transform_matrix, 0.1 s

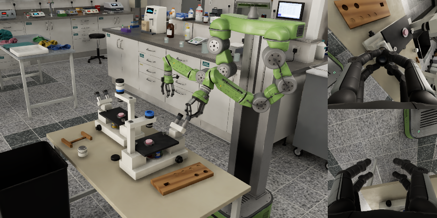R 178 -572 161, 0 0 -100, 20 98 0, 50, tips 19 -33 147, 18 33 146, -18 33 146, -18 -33 146. L 438 -45 250, 63 -2 -78, 67 -51 55, 2, tips 20 7 145, 18 -10 146, -18 -12 146, -18 12 146. Base. Camera 1575 1134 976, -57 -72 -39, -79 62 2
right matrix: -0.980 0.197 0.001 0.178 0.197 0.980 0.000 -0.572 -0.001 0.000 -1.000 0.161; gripper: 0.050; thumb: 0.019 -0.033 0.147; index: 0.018 0.033 0.146; middle: -0.018 0.033 0.146; ring: -0.018 -0.033 0.146
left matrix: 0.402 0.667 0.628 0.438 0.863 -0.505 -0.015 -0.045 0.307 0.548 -0.778 0.250; gripper: 0.002; thumb: 0.020 0.007 0.145; index: 0.018 -0.010 0.146; middle: -0.018 -0.012 0.146; ring: -0.018 0.012 0.146
base: 0.000 0.000 0.000

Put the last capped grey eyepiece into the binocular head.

right matrix: -0.980 0.197 0.001 0.178 0.197 0.980 -0.001 -0.572 -0.001 0.000 -1.000 0.161
left matrix: 0.401 0.666 0.629 0.440 0.863 -0.505 -0.016 -0.045 0.307 0.549 -0.777 0.249; gripper: 0.000; thumb: 0.019 -0.002 0.141; index: 0.018 0.008 0.138; middle: -0.018 0.006 0.138; ring: -0.018 -0.008 0.137
